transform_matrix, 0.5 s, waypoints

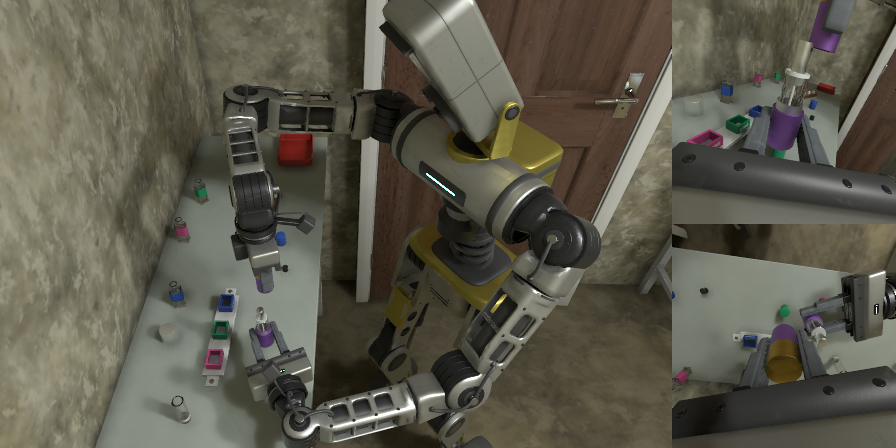R 437 -100 206, 1 0 -100, 28 96 0, 31. L 470 -65 99, -22 -98 0, -98 22 1, 30. Base. Camera 688 492 969, -41 -58 -71, -82 58 -1
right matrix: -0.960 0.282 0.005 0.437 0.282 0.960 -0.001 -0.100 -0.005 0.000 -1.000 0.206; gripper: 0.031
left matrix: 0.005 -0.975 -0.221 0.470 -0.002 0.221 -0.975 -0.065 1.000 0.005 -0.001 0.099; gripper: 0.030
base: 0.000 0.000 0.000

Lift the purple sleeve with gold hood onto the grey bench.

right matrix: -0.204 0.979 0.002 0.404 0.979 0.204 0.001 -0.136 0.001 0.002 -1.000 0.148; gripper: 0.000
left matrix: -0.001 -0.978 -0.210 0.471 0.001 0.210 -0.978 -0.065 1.000 -0.001 0.001 0.099; gripper: 0.000
